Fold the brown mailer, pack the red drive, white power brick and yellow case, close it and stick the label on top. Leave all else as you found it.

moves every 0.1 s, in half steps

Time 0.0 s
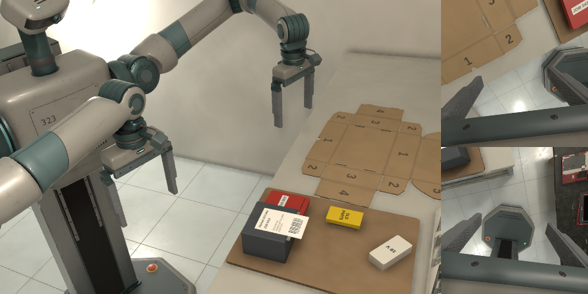C533 R442659435500600500427500431128e387603371 L536669536500600500427500431128e500595613

R497498500 L497498500
R497496500 L497494500
R497486500e501490501 L497486500e503490497
R497474500e501478501 L496472502e501476499
R497460500e501464501 L496458502e501462499
R497448500e501454501 L496446502e501452499
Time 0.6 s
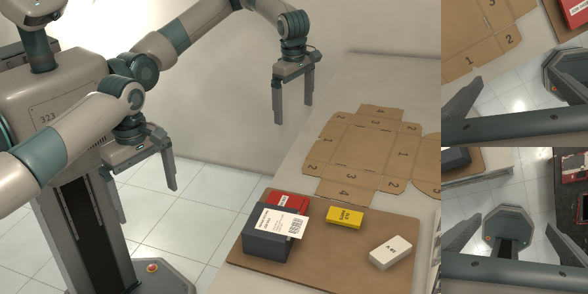C533 R442656435500600500427500431128e387600371 L536665536499600500427500431128e500592613

R497438500e501446501 L497438500e503446497
R497436500e501444501 L497436500e503442497
R497440500e501444501 L497438500e503444497
R497444500e501448501 L496442502e503446497
R494448500e501450501 L496446502e503448497
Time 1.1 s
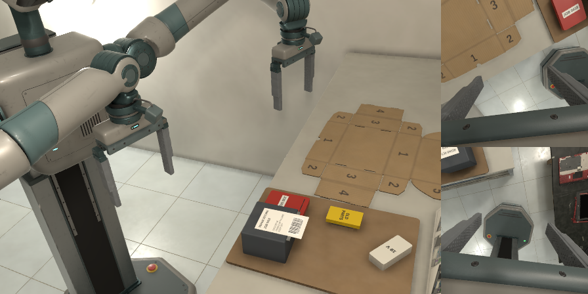C533 R442643435500600500427500431128e387588371 L536653536499600500427500431128e500580613

R494446500e501450501 L497446500e503448497
R494448500e501452501 L497446500e503450497
R497452500e503454500 L497450500e504454498
R497446500e503450500 L496446502e503450497
R497446500e503450500 L496446502e503448497
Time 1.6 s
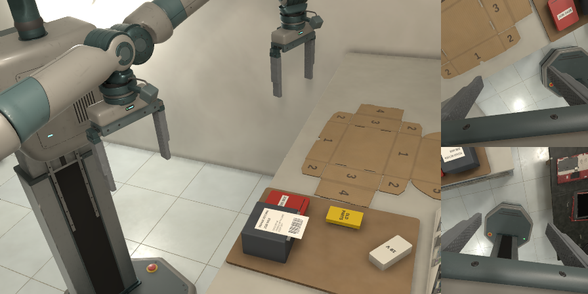C533 R442633435500600500427500431128e387578371 L536643536499600500427500431128e500570613

R497444500e501448501 L496444502e503446497
R497448500e503450500 L496448502e503450497
R497446500e501450501 L497446500e503448497
R497450500e503454500 L497450500e503452497
R497450500e503454500 L497448500e503452497
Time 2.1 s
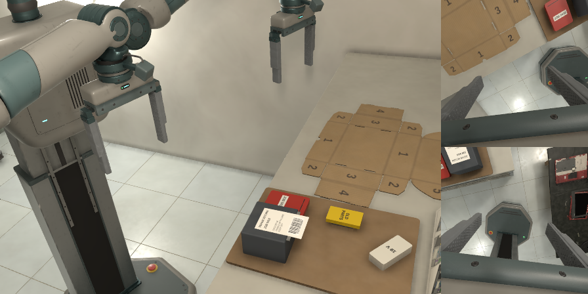C533 R442622435500600500427500431128e387567371 L536632536499600500427500431128e500559613

R496452499e503454500 L497450500e504452498
R494448500e501450499 L496446502e504448498
R494452500e501450499 L496450502e504448498
R497458500e503456500 L494456500e504454498
R497472500e503470500 L494470500e505470497
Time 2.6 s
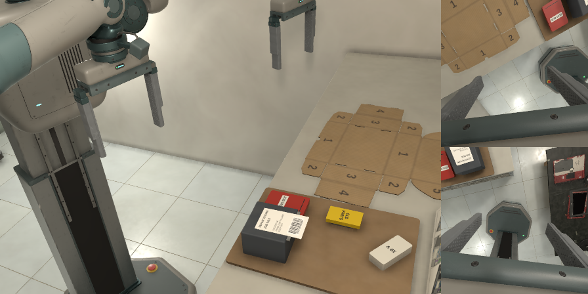C533 R442614435500600500427500431128e387557371 L536623536499600500427500431128e500549613

hold
R497492500 L497492500
hold
hold
hold
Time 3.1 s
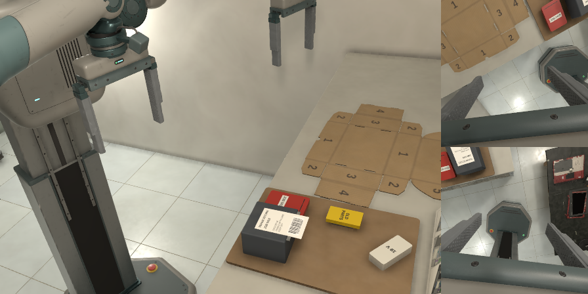C533 R442611435500600500427500431128e387555371 L536621536499600500427500431128e500547613

hold
hold
B500504503
B501511511
B503521520
B504530528
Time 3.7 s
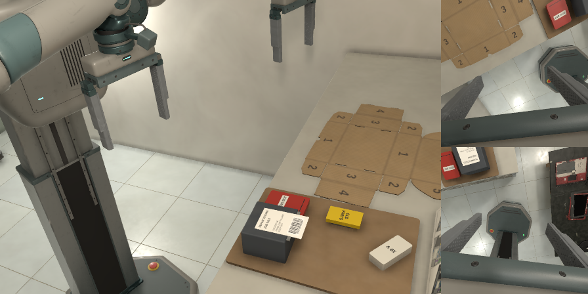C533 R447611439500600501429501429128e396555374 L538620543500600501429500429128e501547620

B504538535
B504545542
B504551547
B504556551
B504558555
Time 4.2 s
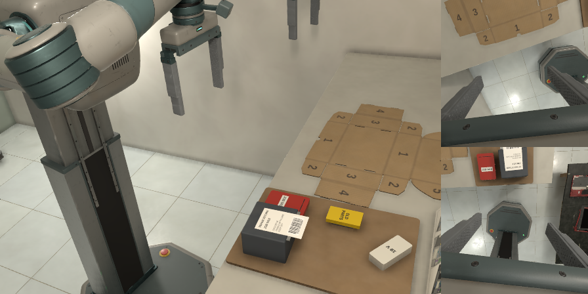C533 R479611470500600500442500419128e438555397 L552620587499600500442500419128e501547657

B504559557
B505559556
B505558554
B504555551
B504550547
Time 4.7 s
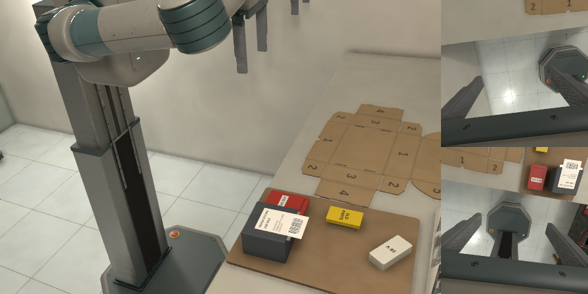C533 R510611516499600500460500408128e484555435 L557621646499600500460499408128e493547702

B504544542
B504537535
B503529527
B502520519
B501510510
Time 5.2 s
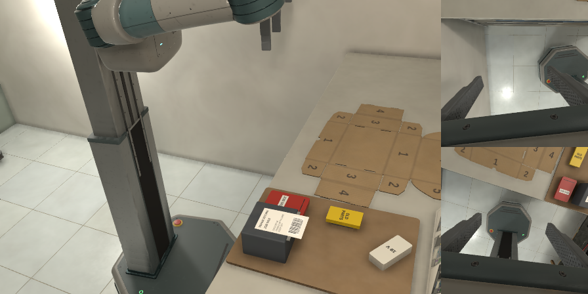C533 R523611546500600500471500404128e507555462 L554621680499600499471499404128e484547728

hold
hold
hold
hold
hold
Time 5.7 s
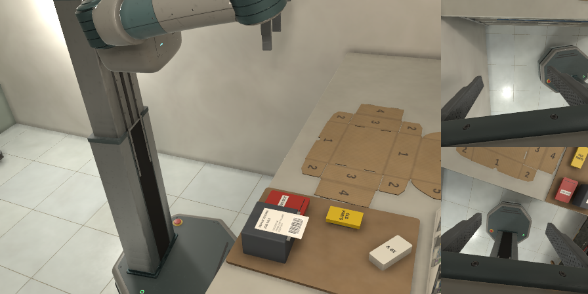C533 R523611545500600500472500404128e508555463 L553620680499600500472500404128e484547729

hold
hold
hold
hold
R539538489500504500500 L505552456477500496500
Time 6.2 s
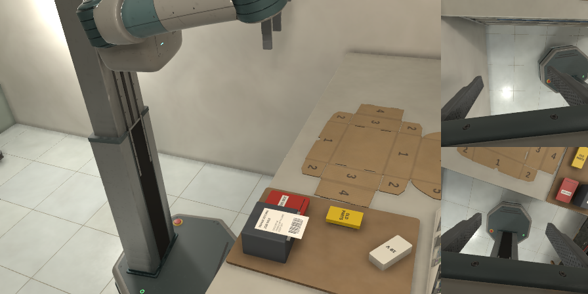C533 R523611546500600500472500404128e508555463 L553620680499600500472500404128e484547729

R581578484500506500500 L514606416454500491500
R615610479500508500500 L520650381436500488500
R629620476500510500500 L526658368431500487500
R632624473500510497500 L524650358437502487500
R630624468500510497500 L523638354448502489500
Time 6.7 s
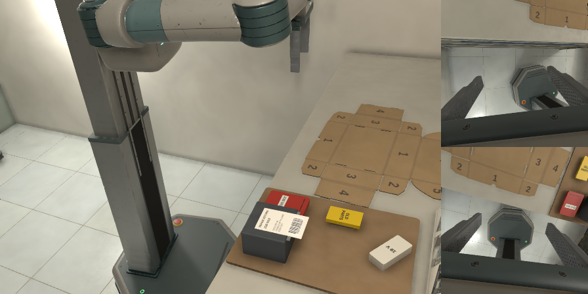C533 R542628543499600500467500406128e511570464 L557644662504594466471469410128e485567733

R630624468500510497500 L524622347465504488500
R629624470500510497500e519570539 L525608343481506491466
R627620471500510497500e521564548 L525592340501510493500
R624618472498510496500 L528574340518510495460
R617612473498510496500 L529556338534512495466
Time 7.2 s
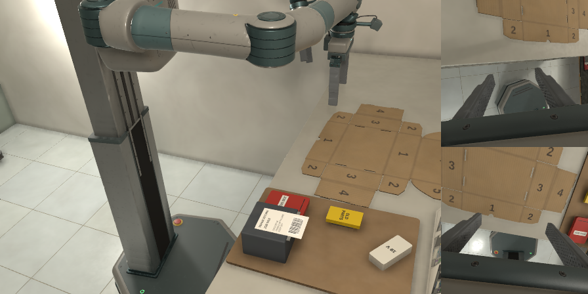C533 R571655536498600500460500408128e515584472 L562670628506587451464457417075e499607723

R610610475498510496500 L532542338547512496500
R604610477501508496500 L529536341552512496465
R594614479501508496500 L525538348553512494500
R581616481 L512546366548510492469
R564618485498506496500 L498558388536508489500
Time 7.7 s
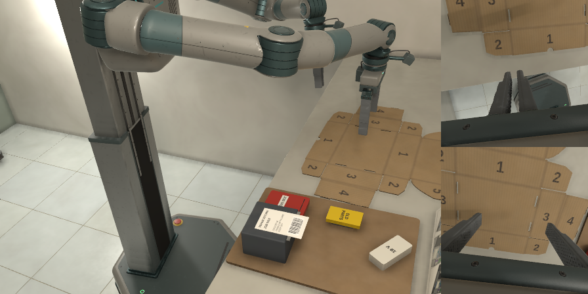C533 R592679532499600501455500411128e520597488 L568679597506598482456487411000e528632684

R543616490 L481574416525506487500
R525616496 L468590442512504484500
R513596498 L464582465505502486500
R504560498 L473554482
hold
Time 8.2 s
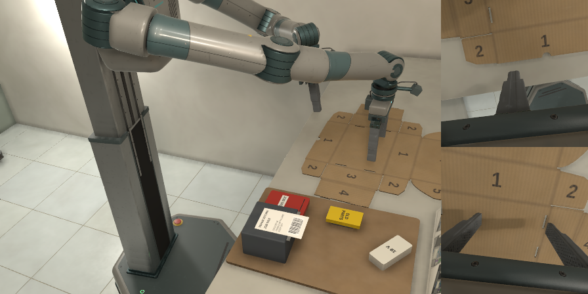C533 R599699530499600500453500412128e520609506 L564694585514599492453500412000e529641671

hold
hold
R496498499
hold
hold
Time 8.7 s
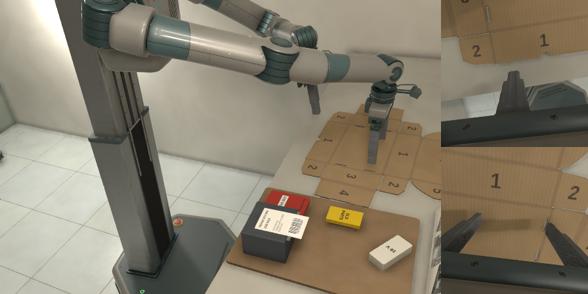C533 R599701530500600500453500412128e520609506 L563696585515598492453500412000e528642671

R493496499
R490494499 L497496500
hold
L496496499
hold
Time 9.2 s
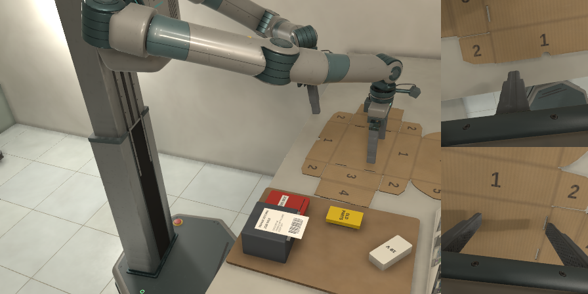C533 R598701530500600500453500412128e520609505 L563696585515598492453500412000e528642671

hold
R496500499 L494498500
R499520501 L483500507
R500540503 L471502512499500499500e490498520
R499550504 L461504516
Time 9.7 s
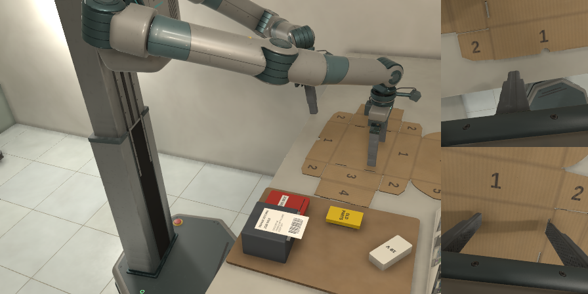C533 R599705531500600500453500412128e520611509 L560696586516598492453500412000e527642672

R492548503 L457504518498500496500
R485532505 L454504518
R473516506 L453504517
R465516509 L454504515499500499500
R458516511 L457506515499500499500
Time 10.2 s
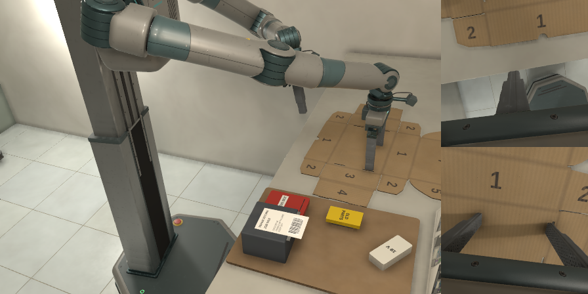C533 R598709532501600499453500412127e519613512 L551697590518598491453500412000e523643678

R454516515 L456506520
R451516516 L456504520500500497500
R450516517e489522461 L454504521500500497500
R453516517 L456504520
R453516517 L454504518499500499500
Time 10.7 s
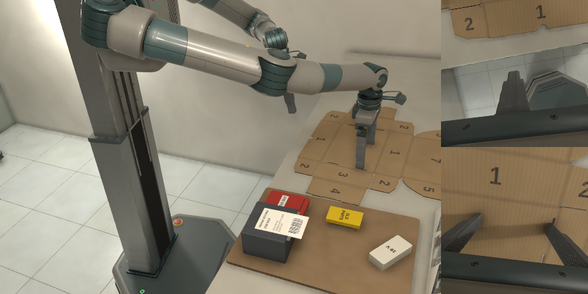C533 R591709535502600499453500412127e518614500 L542699594519598490453500412000e518644684

R457516515 L456504517
R454516515 L456504517499500499500
R454516515 L457506518498500496500
R454516515 L461508516
R456516517 L467514513497500495500
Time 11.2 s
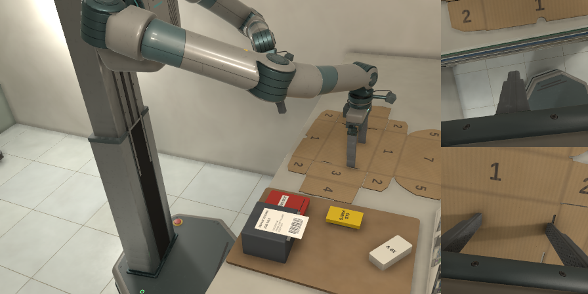C533 R585709538501600499453500412127e516615494 L534700598521597489453500412000e513645689

R457516515 L478520507497502492500
R454516515 L487528502495502490500
R457516515 L499532499494500489500
R454516515 L504534496494500489500
R456516517 L508532494495500490500
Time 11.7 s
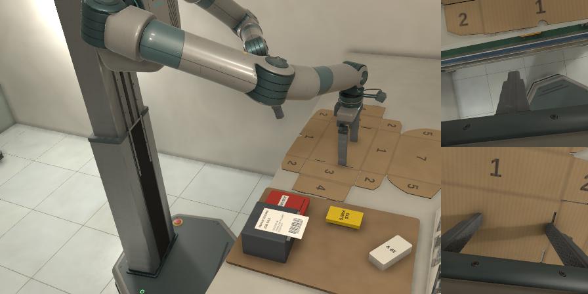C533 R579709541502600499453500412127e515615490 L533706599528595485453500412000e507646693

R454516515 L511528494497500492500
R456516517 L511524494
R455516514 L509520492
R455516514 L509518492
R458516514 L509518492
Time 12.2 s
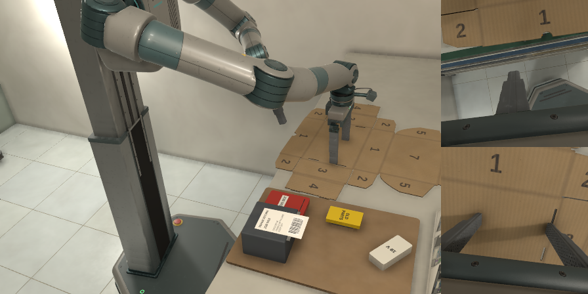C533 R573709544501600499453500412127e514616488 L535711597530594484453500412000e505648693

L509518492e508502491
R482516502 L511516494
R489516501 L508510494
hold
hold
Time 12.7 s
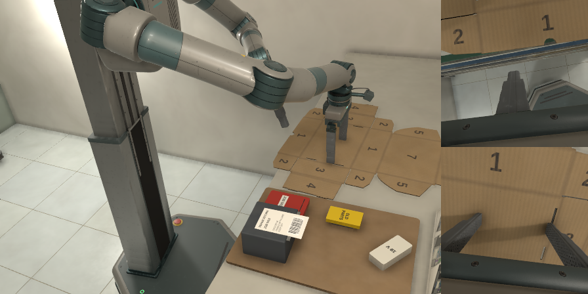C533 R572709544501600500453500412127e514616487 L537714597530594484453500412000e505649691

hold
hold
hold
L499500499
L500500497
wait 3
L514498494
L530498487500502500500
L544498483
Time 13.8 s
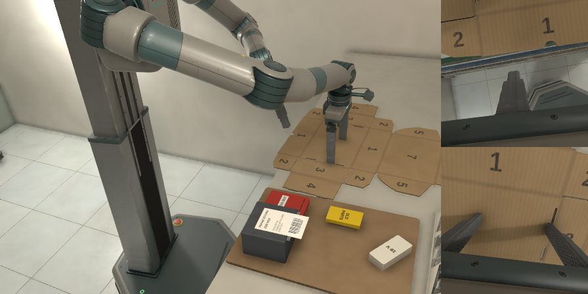C533 R572709544501600500453500412127e514616487 L538714596530594484453500412000e506649690

L549498482
L542498483
L529498486
L521498489
L515498492
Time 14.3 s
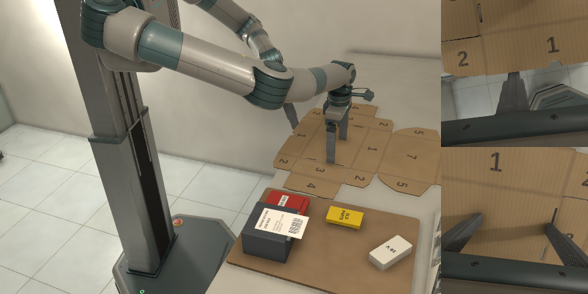C533 R572709544501600500453500412127e514616487 L547714592530594484452500412000e510649687

L508498494
L507494495
L507490495
L507484495
L507476495
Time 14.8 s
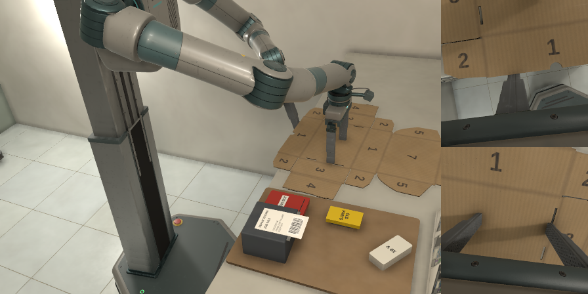C533 R572709544501600500453500412127e514616487 L547714592529594484452500412000e511649686

L508468494
L512456492
L518446486
L527438481
L537436477
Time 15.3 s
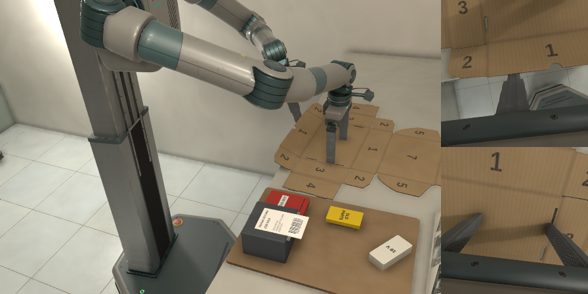C533 R572709544501600500452500412127e514616487 L549706591529594484452500412000e514647685

L548438470
L558444466e549478466
L563456462
L566470462
L565488464
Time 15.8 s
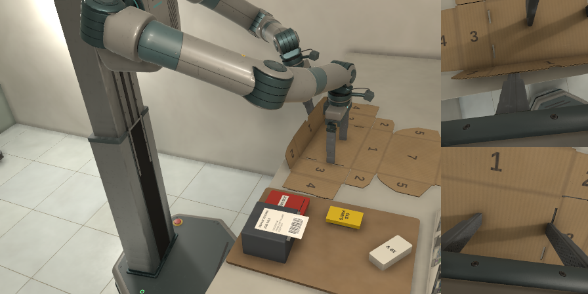C533 R572709544501600500452500412127e514616487 L560696585529594484452500412000e523643678

L566500465
L558514468
L549520472
L534520480
L521512489501500499500
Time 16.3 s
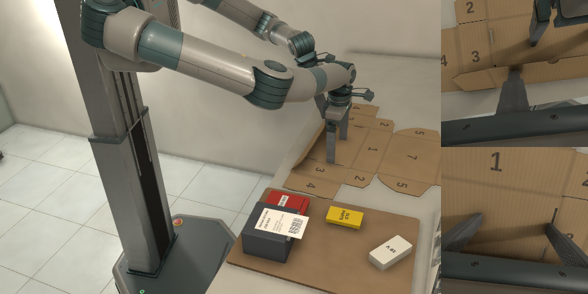C533 R572709544501600500452500412127e514616487 L571698579529594484452500412000e527644671

L501484499506500508500
L485454508509500516500
L471424514510500519500
L462414525509500516500
L463438566506500511500
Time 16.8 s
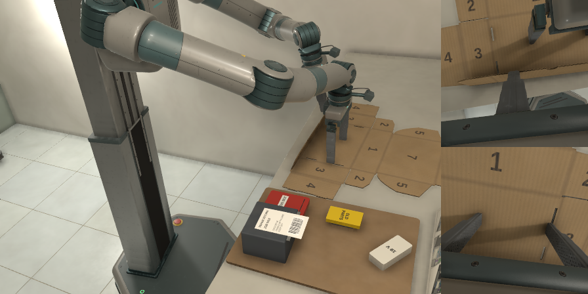C533 R572709544501600500452500412127e514616487 L568690581521597489452500412000e531639669

L468478608
L476514629
L483536624e441472614
L491554597e448480588
L498570568
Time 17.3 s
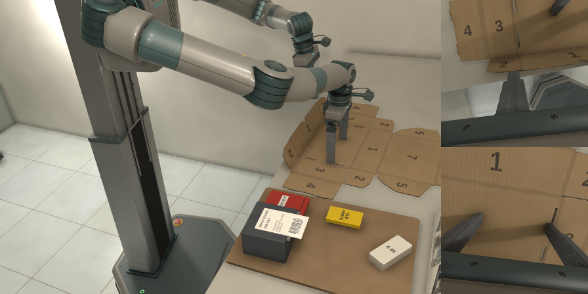C533 R572709544501600500452500412127e514616487 L564691603519598490452500412000e523634689

L507586541
L511590521
L509568508
L503538503
hold
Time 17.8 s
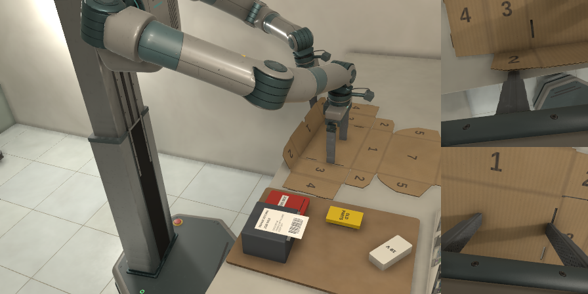C533 R572709544501600500452500412127e514616487 L566706608518598490452500412000e518637692

hold
hold
hold
L517486499500502500500
L534476498
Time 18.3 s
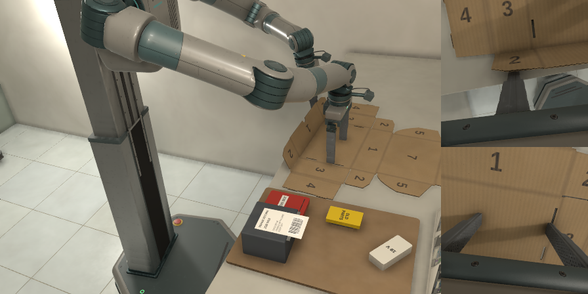C533 R572709544501600500452500412127e514616487 L567706609518598490451500413000e518637692

L552468493
L560466484
L561464468
L558464453
L543464437
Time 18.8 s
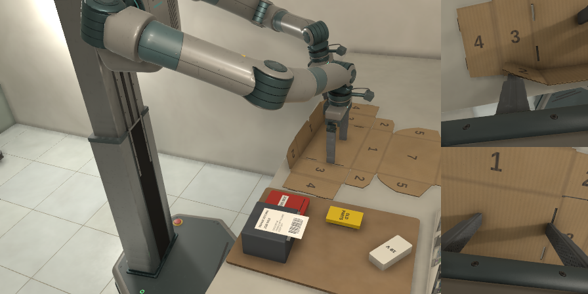C533 R572709544501600500452500412127e514616487 L578700603518598490451500413000e524635686

L528468423
L509474414
L489482413
L468492418
L452500428
